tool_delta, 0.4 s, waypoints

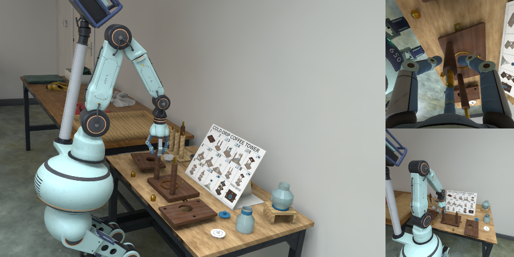R -105 673 1725, 1 100 0, 96 -1 -29, 35, tips 0 -26 146, 22 13 147, -22 13 147. Base. Camera 839, 3 30 95, 100 -9 0

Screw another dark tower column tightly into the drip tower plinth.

R500500500500500390501t500500500i500500500m500500500 B500500500
